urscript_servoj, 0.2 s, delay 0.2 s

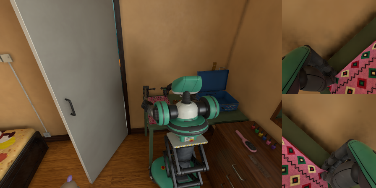R joints 76 -1 -39 41 20 -63 23, 754 -53 25, -2 0 -100, 100 7 -2, 0, tips 15 36 124, 22 49 125, 5 48 126, -13 48 122, -28 49 109. L joints 76 12 -32 41 34 -60 -1, 768 182 24, -2 1 -100, -98 21 2, 0, tips 15 -40 125, 24 -50 125, 5 -49 126, -12 -47 122, -27 -49 110. Torso joints 158. Base. Camera -769 475 1080, 83 -11 -54, -15 -99 -3
servoj([1.3326, -0.0124, -0.6758, 0.7145, 0.3501, -1.0924, 0.4061]) # right
rq_move(255) # right
set_thumb([0.015, 0.036, 0.124]) # right
set_index([0.022, 0.049, 0.125]) # right
set_middle([0.005, 0.048, 0.126]) # right
set_ring([-0.013, 0.048, 0.122]) # right
set_little([-0.028, 0.049, 0.109]) # right
servoj([1.3190, 0.2025, -0.5594, 0.7170, 0.5949, -1.0514, -0.0217]) # left
rq_move(255) # left
set_thumb([0.015, -0.040, 0.125]) # left
set_index([0.024, -0.050, 0.125]) # left
set_middle([0.005, -0.049, 0.126]) # left
set_ring([-0.012, -0.047, 0.122]) # left
set_little([-0.027, -0.049, 0.110]) # left
set_torso([0.158])
set_base([0.000, 0.000, 0.0000])

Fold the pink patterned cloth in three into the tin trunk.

servoj([1.3568, -0.0009, -0.6612, 0.7665, 0.3576, -1.1631, 0.4019]) # right
set_thumb([0.018, 0.060, 0.115]) # right
set_index([0.020, 0.038, 0.120]) # right
set_middle([0.005, 0.040, 0.122]) # right
set_ring([-0.013, 0.047, 0.122]) # right
set_little([-0.028, 0.048, 0.109]) # right
servoj([1.3488, 0.2131, -0.5510, 0.7588, 0.5944, -1.1184, -0.0092]) # left
set_thumb([0.018, -0.066, 0.114]) # left
set_index([0.020, -0.036, 0.120]) # left
set_middle([0.005, -0.040, 0.121]) # left
set_ring([-0.012, -0.048, 0.122]) # left
set_little([-0.027, -0.050, 0.110]) # left
set_base([0.000, 0.000, -0.0001])
